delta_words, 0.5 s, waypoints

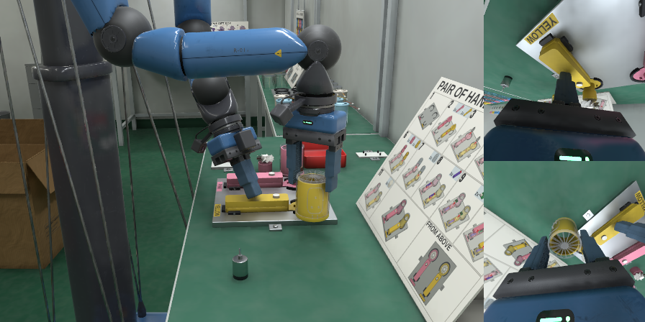R 117 290 764, -1 100 0, -82 -1 57, 60. L 14 347 856, 36 86 -36, 70 0 71, 0. Base. Camera 1201, -1 31 95, 100 2 0

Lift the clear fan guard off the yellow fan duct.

R right 1 down 43 near 6 tipaway 0 close 11 L down 9 away 1 tipleft 1 open 1 B500500500
